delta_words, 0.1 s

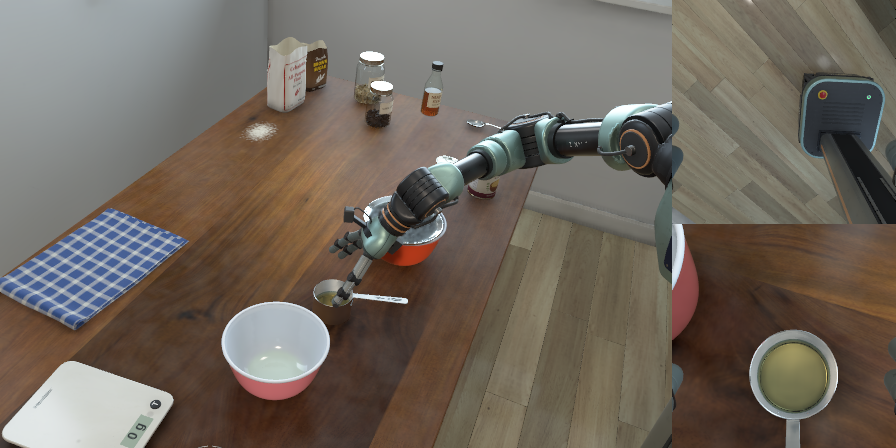R 65 790 907, -56 83 -1, 2 3 100, 126, tips 0 -75 146, 12 74 147, -12 74 147. L 507 554 235, 0 100 0, -35 0 94, 126, tips 0 75 145, 12 -74 147, -12 -74 147. Camera 899, 4 60 80, 100 -7 0

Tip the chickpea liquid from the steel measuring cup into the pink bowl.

R right 9 down 20 away 5 tipaway 1 ccw 1 tipright 1i500500500m500500500 L right 0
